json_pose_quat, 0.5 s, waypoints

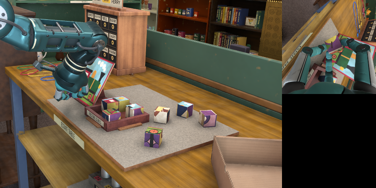R 261 271 66, -1 72 -69, 75 46 47, 32, tips 0 -14 153, 39 22 153, -12 7 153. Base. Camera 241 -718 406, 23 92 -33, 97 -22 4
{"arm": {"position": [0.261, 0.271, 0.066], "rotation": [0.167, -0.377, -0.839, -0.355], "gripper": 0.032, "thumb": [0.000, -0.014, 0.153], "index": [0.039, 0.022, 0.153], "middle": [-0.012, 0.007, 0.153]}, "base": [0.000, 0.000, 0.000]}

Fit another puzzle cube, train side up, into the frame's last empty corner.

{"arm": {"position": [0.266, 0.286, 0.066], "rotation": [0.057, -0.087, -0.911, -0.399], "gripper": 0.017, "thumb": [0.000, -0.013, 0.152], "index": [0.034, 0.020, 0.153], "middle": [-0.011, 0.006, 0.152]}}
